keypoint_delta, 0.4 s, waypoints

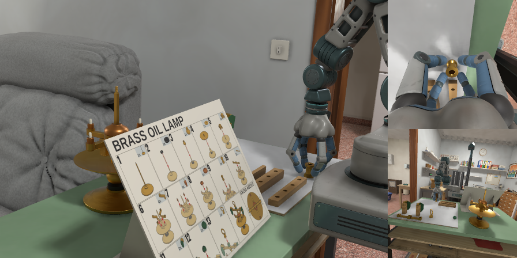R 350 460 1329, 0 100 0, 21 0 -98, 42, tips 0 -30 157, 31 0 158, 0 30 158, -31 0 157. Base. Camera 498, 1 26 96, 100 -4 0

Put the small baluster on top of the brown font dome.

R500500500503500487497500514t500507500i491500500m500492500r507500500
